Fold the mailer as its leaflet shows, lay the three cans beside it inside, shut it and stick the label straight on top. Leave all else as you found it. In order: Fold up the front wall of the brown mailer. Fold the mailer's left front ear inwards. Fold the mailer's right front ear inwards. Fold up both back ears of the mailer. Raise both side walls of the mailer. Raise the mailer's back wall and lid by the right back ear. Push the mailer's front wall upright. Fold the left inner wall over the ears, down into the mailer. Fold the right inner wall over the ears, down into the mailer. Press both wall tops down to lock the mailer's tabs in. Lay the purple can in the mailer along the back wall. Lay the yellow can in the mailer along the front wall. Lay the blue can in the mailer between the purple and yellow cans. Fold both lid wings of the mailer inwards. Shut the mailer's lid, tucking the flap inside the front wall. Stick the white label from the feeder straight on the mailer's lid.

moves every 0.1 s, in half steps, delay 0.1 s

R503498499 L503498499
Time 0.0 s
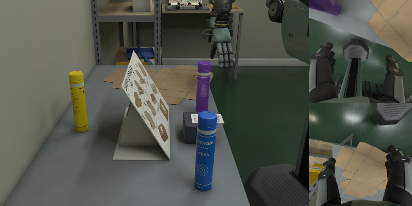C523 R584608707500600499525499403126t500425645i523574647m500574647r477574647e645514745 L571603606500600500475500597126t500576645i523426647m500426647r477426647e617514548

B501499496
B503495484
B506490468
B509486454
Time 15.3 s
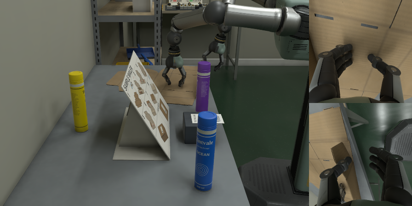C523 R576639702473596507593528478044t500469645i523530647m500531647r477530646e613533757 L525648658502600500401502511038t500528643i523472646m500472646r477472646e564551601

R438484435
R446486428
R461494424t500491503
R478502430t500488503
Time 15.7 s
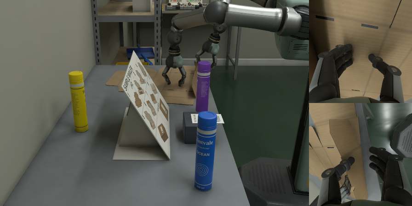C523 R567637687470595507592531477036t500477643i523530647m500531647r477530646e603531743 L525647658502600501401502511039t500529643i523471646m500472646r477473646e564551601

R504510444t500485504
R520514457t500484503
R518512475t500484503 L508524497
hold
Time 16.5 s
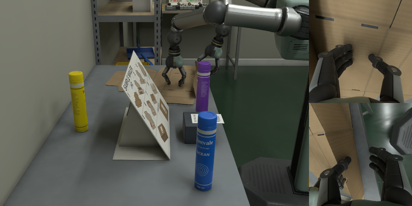C523 R570639678470595507593531478047t500466646i523530647m500531647r477530646e599533735 L525648658502600501401502511039t500529643i523471646m500472646r477473646e564551601

R480470548 L508518497499502497500
R494446559t500492501 L504490500497506505500
R507432552t500493501 L502458496498508513500
R478436527497504488500t500497500 L504424473502508514500
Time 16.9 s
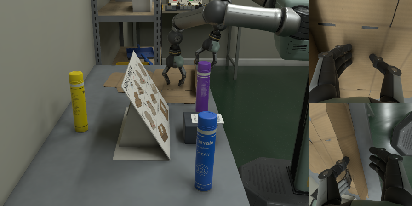C523 R567629689470595507593531478053t500460646i523530647m500531647r477530646e608526746 L524644658497600500401497514043t500531645i523471647m500470647r477471647e564548598

R438456500494508475500t500505499 L517412441503506512500t500501500i500499500m500499500r500499500e506432421
R406484480493510472500t500508499 L523424414e514428409
R390512470494508475500 L531436402
R399542470496504485500 L549456406500502500500
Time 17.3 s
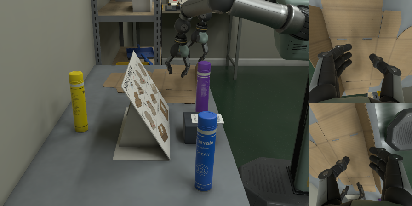C523 R550625686489599503595512471048t500465645i523530647m500531647r477530646e602527738 L529628642491600502402490516045t500532645i523470647m500470647r477470647e567534577

R410564475498502495500e446550422 L571470414499502502500e531466402
R425570480 L592490431501504503500e534466419
R437566484t500501500 L607504442500504504500
R459560489 L612514445500504504500
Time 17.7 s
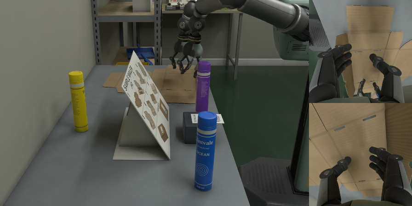C523 R533637682493600502595508471046t500467645i523530647m500531647r477530646e594535726 L544624627488599503402488519045t500532645i523470647m500470647r477470647e572528561

R480550495 L607518447500506504500
R495548502 L604524449500506504500e520510448
R502540501 L589536456500504504500e513516459
R504524502 L539560479500502504500e490540489
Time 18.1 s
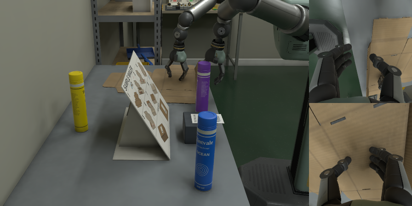C523 R529647680492600502595508470044t500467645i523529646m500529646r477530646e590544719 L569630615483598504404482522045t500532645i523470647m500470647r477470647e578530545

R501522503r500501501 L480576506500502504500e472560509
Ri500503501m500503501 L442546525502502510500
Ri500504502r500503502 L431504538505500518500
Rm500503502 L442482557505500518500
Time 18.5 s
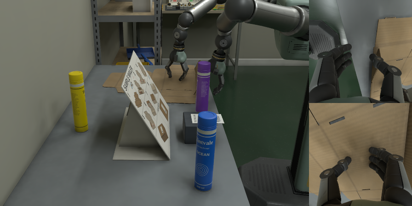C523 R529648680493600502595507471045t500467645i523529646m500530646r477530646e590545719 L560640618475597506406474523045t500532645i523470647m500470647r477470647e574538549

Ri500503502r500502502 L458482575501500512500
L475484586500500504500t500500501
Ri500504502r500503502 L488488585e479486587
L504494577e487478584
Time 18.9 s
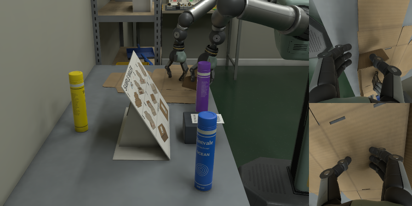C523 R529647680493600502595507471045t500467645i523530646m500530646r477530646e590545719 L554636635471595507407470522045t500532645i523470647m500470647r477470647e569536565

L518500566e491484575
Rm500503502 L533506542e493496552
Ri500504502 L542510520
Ri500504502 L512498493
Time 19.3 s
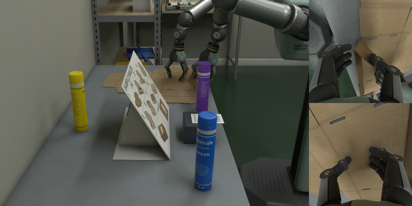C523 R529647680493600502595507471045t500467645i523530647m500530647r477530647e590545719 L560637645470595507407469522045t500532645i523470647m500470647r477470647e567534578

Ri500504501m500503501 L480480473
Ri500505501 L473458459
L486444456t500500499
L498440457
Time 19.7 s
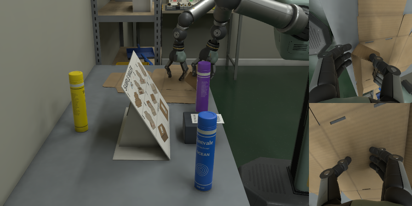C523 R529647680493600502595507471046t500467645i523530647m500531647r477531647e590545719 L556630637470595507407469522045t500532645i523470647m500469647r477470647e570530567

L505446465
L505468480
hold
Ri500505501
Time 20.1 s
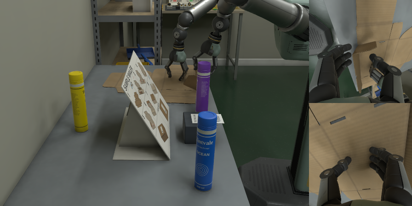C523 R529647680493600502595508471045t500467645i523530646m500530646r477530647e590545719 L557622632470595507407469522045t500532645i523470647m500469647r477470647e574526560

hold
Rr500503501 L500500500
hold
Ri500505501 L497500501
hold
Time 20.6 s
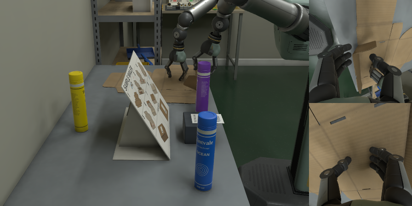C523 R529647680493600502595507471046t500467645i523530646m500531646r477531646e590545719 L557622632470595507407470522045t500532645i523470647m500469647r477470647e574526560

hold
hold
R505504503t500504500i500498501m500498501r500498501 L467494500502478487500t500497500i500504500m500504500r500504500e499498506
R506484507t500507500i500494501m500494501r500494501 L430490498501454474500t500494500i500507500m500507500r500507500
R503466512501506503500t500510500i500490500m500491500r500490500 L409488497502438463500t500490500i500510500m500510500r500511500e492496531
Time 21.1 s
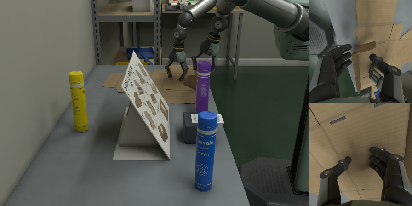C523 R529647680493600502595508471044t500469645i523530647m500530647r477530647e590544720 L552622632476597505404475511043t500531645i523471647m500471647r477471647e573527561

R502454519497512501500t500512500i500488500m500488500r500488500 L406490493503432461500t500489500i500511500m500511500r500511500e488498543
R500460542491534496500t500504499i500497499m500497499r500497499 L401492489509428467500t500490500i500505500m500505500r500506500e482520538
R493468567485560491500t500514495i500492497m500492497r500492497 L402506483513428473500t500496500i500505500m500506500r500505500e476542526
R488476583479574488500t500502500i500497500m500497500r500497500 L399518479517424477500i500501500m500501500r500501500e475552519
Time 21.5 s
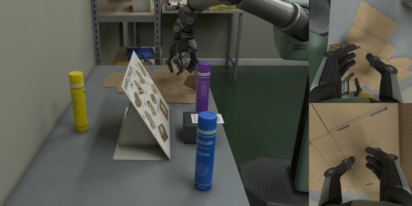C523 R528639687494600499588504453025t500478645i523520647m500521647r477520647e593541727 L531620630502600504408503461022t500520645i523481647m500481647r477482647e570530569

R488480592477580487500t500502500i500499500m500499500r500499500 L398526476520422481500t500496499i500504499m500504499r500504499
R490482591477580487500t500510497i500495499m500494499r500495499 L401526475519424483500t500499500i500501500m500502500r500501500
R490480591477582487500t500499501i500500501m500499500r500500501 L404526474518424484500t500499500i500501500r500502500
R490478591477580487500t500502500i500499500m500499500r500499500 L415522478516432485500t500494498i500504499m500504499r500504499
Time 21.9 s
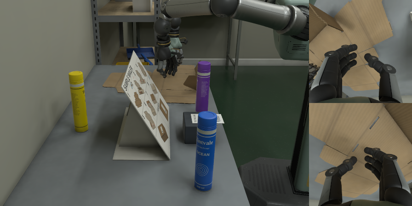C523 R525634706499599484546486412013t500486643i523516646m500516646r477516646e597546740 L509626625511597522446524419017t500518644i523484646m500484647r477484647e565542573

R491480589477580487500t500508497i500495499m500495499r500494499 L430518480514442489500t500500501i500501500m500501500r500501500
R490482582478574490500t500499501i500499500m500501501r500499500e518510533 L459510489509466495500t500500501m500499500r500499500
R494486570482564491500t500496502m500501501e517502526 Lm500498500
R498486541489538495500r500503501e505508509 Lm500499500
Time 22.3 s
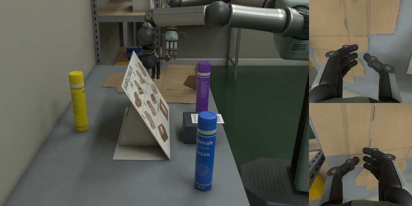C523 R522631725494595469489468406008t500488643i523514646m500514646r477513646e602548749 L496630623509594533478534409015t500518645i523485646m500485646r477485646e564549578

R503494512e495508496
R503500499500502500500 Li500499500
Rt500499500
hold
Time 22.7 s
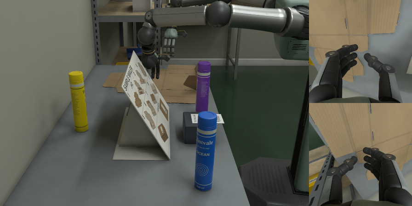C523 R522630728492594466478465409015t500483645i523515646m500516647r477516646e603549750 L496629622508594533478534409016t500518645i523484646m500484646r477484647e564549578

hold
hold
L507498499
L507498499
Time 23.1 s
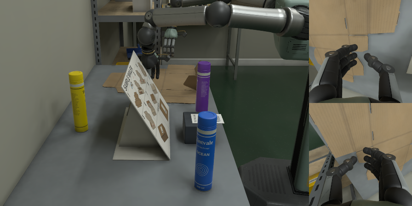C523 R522630728492594466478465409016t500482645i523515646m500516647r477516646e603549750 L496629623508594533478534409016t500518645i523484646m500484646r477484647e564549578

L507498499
hold
hold
R504500473512472503500t500499500i500502500m500501500r500501500 L533490505494518504500i500499500m500499500r500499500
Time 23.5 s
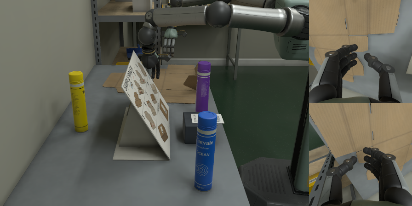C523 R522630728492594466478466409016t500482645i523515646m500516647r477516646e603549750 L497629622508594533478534409016t500518645i523484646m500484646r477484647e564549577

R504500449521444508500t500496500i500505500m500504500r500505500 L563480512489538510500t500504500i500496500m500496500r500495500
R504498435524434509500t500492500i500508500m500508500r500508500 L585470516484554515500
R504500435526430510500t500490500i500510500m500510500r500510500 L600466518479564517500
R505502434526428510500t500488500i500511500m500511500r500511500 L606462524479570517500i500498500m500498500e521430492
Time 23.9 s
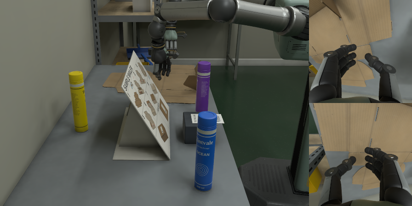C523 R522630716498598481524482405028t500476645i523522646m500522647r477522646e597544740 L513624626508598519443520421023t500521645i523481646m500481646r477480647e567539568

R503502437526428510500m500508500 L609464523479572517500e525420503
R505504438524428509500 L611472513480570519500e526432497
R506508436523428508500 L612482502482566520500e526452483
R506520432518426504500t500499500 L613498485488564521500e526470459
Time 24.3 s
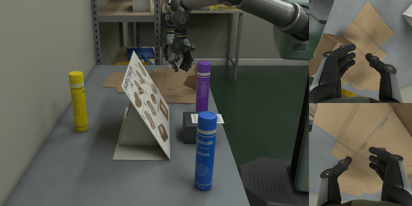C523 R522632703497600498572501431044t500468645i523530646m500530647r477530646e594538727 L536618628497600501409498460024t500522645i523480646m500480646r477479647e573524565

R507530435510428498500 L609510470494560522500e526484446
R507542435501430494500e478530443 L608518463497558521500e526492441
R507550443496440489500e476550447 L604520463497554521500e524498445
R505550465495460491500e482554458 L590516469499548517500e521502459
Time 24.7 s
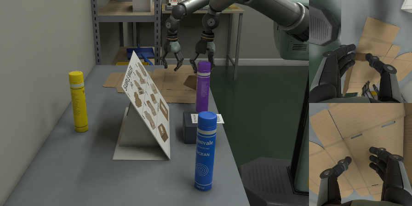C523 R523641689501600501597499475045t500468645i523530646m500530647r477530646e589543715 L559621621481598502402481502025t500522645i523480646m500480646r477479647e579522552

R503546484496480494500 L574512475498538514500
R504542497498494499500 L544506487498522508500
R506536501
R521528499500506500500
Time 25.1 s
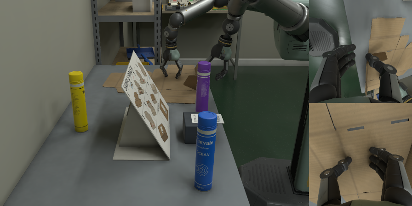C523 R523648687503600500599497484044t500469644i523530646m500530647r477530646e588548712 L568623617474596506406474520025t500522645i523480646m500480646r477479647e581522548

R537526493500512496500
R545524490499514493500
R551524491499514493500t500502500
R553526492499514493500t500511499i500497500m500499500r500498500 L502498501
